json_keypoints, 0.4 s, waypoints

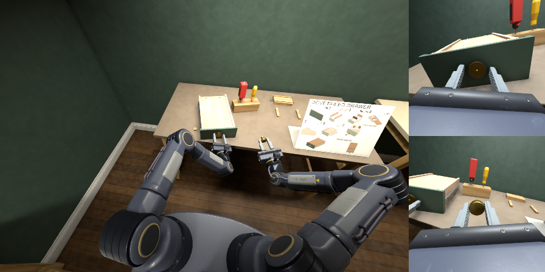R 598 -224 918, 97 25 0, 24 -94 26, 30. L 646 24 848, 97 25 0, 24 -93 -26, 52. Base. Camera 49 11 1583, 62 11 -78, 17 -99 0
{"right": {"points": [481.5, -253.7, 917.6, 591.9, -200.7, 911.5, 603.8, -248.0, 924.4]}, "left": {"points": [529.5, -6.4, 847.7, 654.3, -9.8, 838.3, 636.9, 57.4, 857.1]}, "base": [0.0, 0.0, 0.000]}

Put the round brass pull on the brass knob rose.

{"right": {"points": [481.3, -253.9, 917.7, 595.3, -215.1, 915.6, 600.0, -233.9, 920.7]}, "left": {"points": [517.3, -9.1, 847.6, 642.2, -12.9, 838.4, 624.9, 54.3, 857.1]}, "base": [-0.1, 0.1, 0.000]}
